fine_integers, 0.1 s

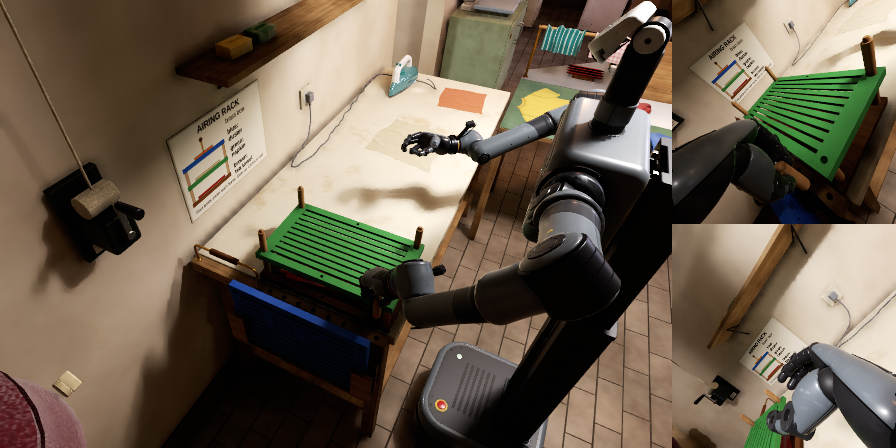R 504 -208 1113, 26 97 0, 97 -26 0, 40, tips 17 18 123, 26 75 124, 6 75 125, -13 40 66. L 377 326 1025, 0 0 -100, -92 39 0, 11, tips 16 -34 123, 25 -61 125, 6 -60 124, -14 -43 56. Base. Camera 169 936 1885, 35 -64 -69, -88 -48 0
50407,-20780,111298,-13953,-10741,-14063,4006,1717,1836,12345,2608,7483,12439,560,7501,12456,-1311,4019,6641,37743,32638,102455,17362,-26181,-83,1053,1645,-3352,12317,2478,-6112,12459,560,-5999,12415,-1360,-4322,5618,0,0,0

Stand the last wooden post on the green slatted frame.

50397,-20755,111300,-13956,-10743,-14061,4000,1730,1844,12347,2588,7447,12440,560,7507,12452,-1317,4018,6620,37840,32688,103244,16204,-26915,-84,0,1875,-5421,11596,2377,-4897,12046,560,-5080,11999,-1339,-4272,5631,0,2,3
